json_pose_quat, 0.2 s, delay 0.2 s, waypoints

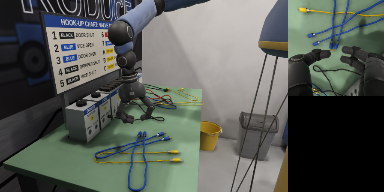R 679 -92 931, -15 0 -99, 99 -1 -15, 27, tips 0 -26 159, 15 24 160, -15 24 160. Base. Camera 673 596 1287, -3 -94 -33, -100 3 0
{"arm": {"position": [0.679, -0.092, 0.931], "rotation": [0.052, -0.708, -0.702, 0.052], "gripper": 0.027, "thumb": [0.000, -0.026, 0.159], "index": [0.015, 0.024, 0.160], "middle": [-0.015, 0.024, 0.160]}, "base": [0.000, 0.000, 0.000]}

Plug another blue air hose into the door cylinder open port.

{"arm": {"position": [0.676, -0.104, 0.905], "rotation": [0.012, -0.636, -0.770, 0.040]}, "base": [0.000, 0.000, 0.001]}
